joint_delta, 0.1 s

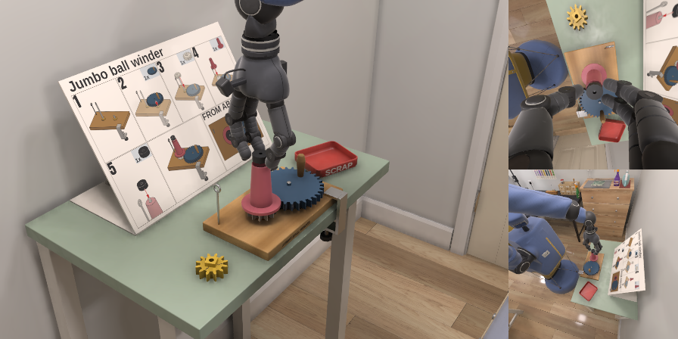R joints 166 3 -140 113 -21 56 -152, 587 53 155, 0 0 -100, 99 -13 0, 32, tips 0 -28 176, 15 26 178, -15 26 178. Torso joints 318. Base. Camera -44 681 651, 62 -60 -51, -70 -71 -1

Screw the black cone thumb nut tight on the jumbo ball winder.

R491509513499477498507491t500504500i500495500m500495500 B500500500
